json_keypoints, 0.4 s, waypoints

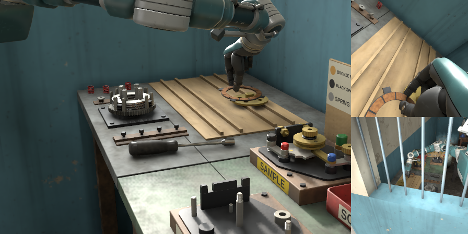R 542 -251 74, 5 13 -99, 24 96 14, 1, tips 16 35 124, 16 57 125, 7 45 63, -10 42 57, -22 41 51. Base. Camera -208 -1208 411, 49 81 -33, 85 -52 -3
{"arm": {"points": [536.7, -266.8, 192.8, 539.6, -261.4, 72.5, 544.8, -240.9, 75.4], "thumb": [15.5, 34.5, 123.8], "index": [16.2, 57.0, 125.0], "middle": [6.5, 44.9, 63.0], "ring": [-10.0, 41.6, 56.6], "little": [-21.5, 41.0, 51.3]}, "base": [0.0, 0.0, 0.000]}

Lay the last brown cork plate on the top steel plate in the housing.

{"arm": {"points": [469.7, -202.8, 215.5, 472.3, -196.3, 95.2, 477.1, -177.1, 98.0], "thumb": [17.0, 46.5, 119.8], "index": [17.6, 45.8, 120.8], "ring": [-10.0, 42.5, 55.8], "little": [-21.5, 42.0, 50.3]}, "base": [0.0, -0.1, 0.000]}
